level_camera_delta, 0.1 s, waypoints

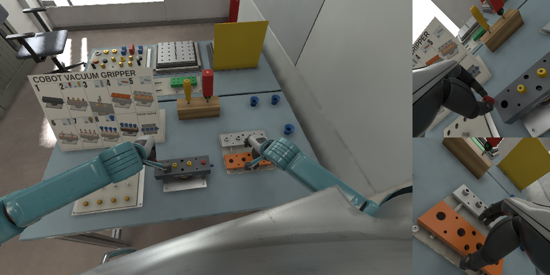R 172 623 338, 0 100 0, -12 0 99, 80, tips 15 -1 125, 24 94 125, 6 94 125. L -172 539 278, 0 100 0, 12 0 -99, 4, tips 15 -32 125, 16 -59 126, 7 -44 66. Base. Head -17 56. Camera 673, 0 83 56, 100 0 0

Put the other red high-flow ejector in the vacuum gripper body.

R500499500500500500501t500500500i500500500m500500500 L512508496500500500496t500494499i501505499m500500500 B499500500 E501500
